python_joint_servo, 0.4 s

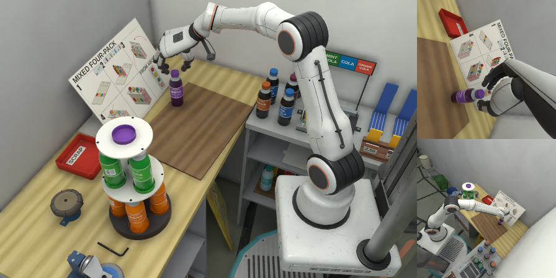R joints 54 29 87 34 43 -110, 556 -532 194, 7 -34 -94, 99 14 3, 44, tips 22 35 176, 34 99 178, 9 100 178, -14 57 93, -30 55 84. Torso joints 528. Camera 360 670 1125, 4 -67 -74, -100 -6 0
arm.servo_j([0.947, 0.510, 1.513, 0.589, 0.744, -1.921])
arm.gripper.move(0.044)
arm.move_thumb(0.022, 0.035, 0.176)
arm.move_index(0.034, 0.099, 0.178)
arm.move_middle(0.009, 0.100, 0.178)
arm.move_ring(-0.014, 0.057, 0.093)
arm.move_little(-0.030, 0.055, 0.084)
torso.move(0.528)

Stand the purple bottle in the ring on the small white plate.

arm.servo_j([0.948, 0.535, 1.540, 0.656, 0.701, -1.977])
arm.gripper.move(0.033)
arm.move_thumb(0.022, 0.040, 0.175)
arm.move_index(0.034, 0.096, 0.178)
arm.move_middle(0.009, 0.096, 0.177)
arm.move_ring(-0.014, 0.057, 0.091)
arm.move_little(-0.030, 0.056, 0.083)
